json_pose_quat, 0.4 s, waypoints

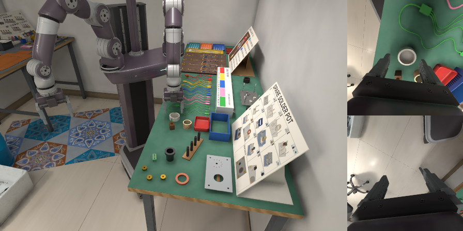R 238 -500 939, 0 0 -100, 0 100 0, 94. L 343 19 856, 0 0 -100, 50 87 0, 77. Base. Camera 1131 -452 1482, -70 42 -58, 51 86 0
{"right": {"position": [0.238, -0.500, 0.939], "rotation": [0.001, 0.000, -1.000, -0.001], "gripper": 0.094}, "left": {"position": [0.343, 0.019, 0.856], "rotation": [0.001, -0.258, -0.966, -0.001], "gripper": 0.077}, "base": [0.000, 0.000, 0.000]}

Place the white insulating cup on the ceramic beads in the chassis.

{"right": {"rotation": [0.001, 0.000, -1.000, 0.000]}, "left": {"position": [0.347, 0.025, 0.824], "rotation": [0.000, -0.258, -0.966, -0.001]}, "base": [0.000, 0.000, -0.001]}
